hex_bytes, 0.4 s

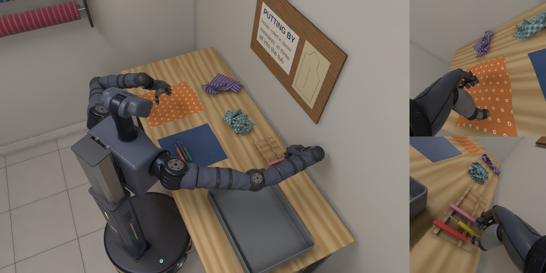R 441 1363 897, 0 100 0, -41 0 91, 20, tips 15 29 124, 21 64 125, 4 65 125, -13 65 121, -28 67 109. L -210 1269 1238, 0 100 0, -63 0 -78, 70, tips 15 -4 125, 21 -89 125, 4 -89 125, -12 -90 122, -28 -92 108. Base. Camera 1414, 1 79 61, 100 -1 0

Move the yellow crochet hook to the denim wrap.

7F3809895800800800CA3800800800800800800800800800800800800800800800800800800800800800462800800800800800800800800800800800800800800800800800800
